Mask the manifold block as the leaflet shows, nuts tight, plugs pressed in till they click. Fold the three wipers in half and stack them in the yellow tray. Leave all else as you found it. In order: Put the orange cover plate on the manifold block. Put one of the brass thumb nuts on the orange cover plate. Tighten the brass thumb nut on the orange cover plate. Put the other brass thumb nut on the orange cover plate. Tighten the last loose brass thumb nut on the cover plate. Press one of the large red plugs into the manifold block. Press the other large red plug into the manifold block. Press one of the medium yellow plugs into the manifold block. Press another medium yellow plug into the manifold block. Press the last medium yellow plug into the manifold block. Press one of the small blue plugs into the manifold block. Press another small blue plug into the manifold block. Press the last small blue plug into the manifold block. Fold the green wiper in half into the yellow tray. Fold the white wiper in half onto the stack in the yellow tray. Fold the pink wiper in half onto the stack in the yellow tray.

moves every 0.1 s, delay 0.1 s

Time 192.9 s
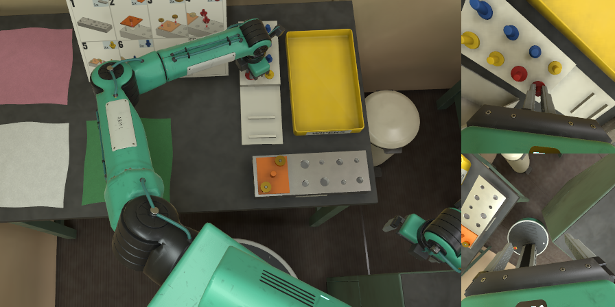C575 R607783272500600499582499443110e666738202 L518833401500600500550500413012e436763359

L500466498e499486506
L504460493e499486505
L508460486500499501500
L514472476500493501500
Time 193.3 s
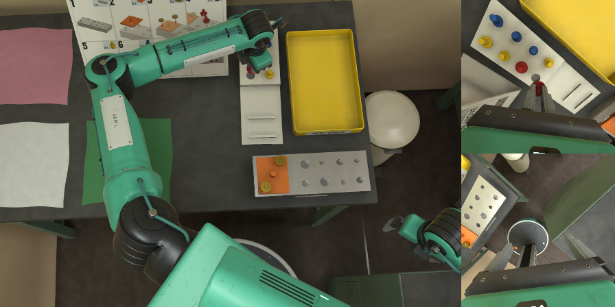C575 R607783272500600499582499443110e666738202 L519817398500600500550500414012e434757361

L520487467500487500500
L523496461500486500500
L525498459499487500500
L526498458499487500500
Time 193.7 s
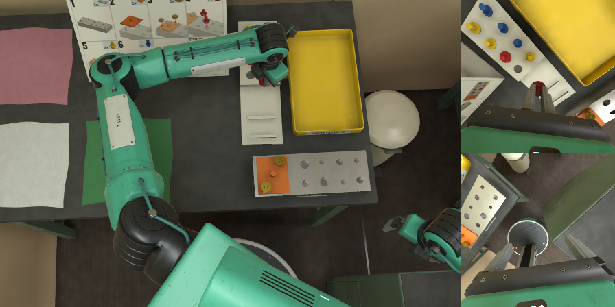C575 R607783272500600499582499443110e666738202 L529813382500600500566500425012e439760362

L526498458500487500500
L525499457500487500500e524510501
L525499457500487500500
L525498458500487500500
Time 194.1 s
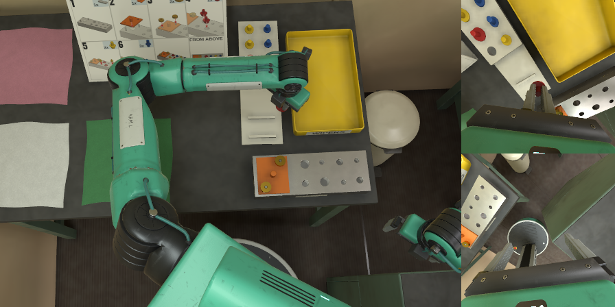C575 R607783272500600499582499443110e666738202 L541813364500600500580501440012e449764362

L526498458499487500500
L526498458499487500500
L525498458500487500500
L525498458500487500500
